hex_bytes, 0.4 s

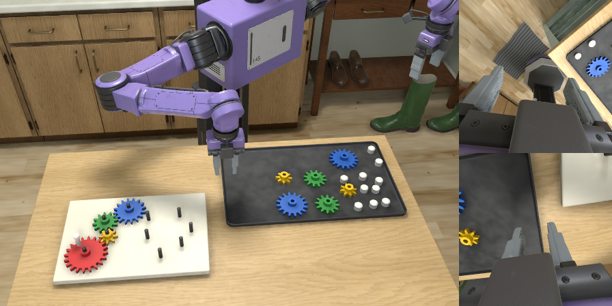R -16 934 939, -1 100 0, -99 -1 -11, 36. L 566 787 1205, 0 100 0, -75 0 -66, 94. Base. Camera 1912, 0 68 73, 100 1 0

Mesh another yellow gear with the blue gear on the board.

71F37580E8008008009D5800800800800800800000800800800
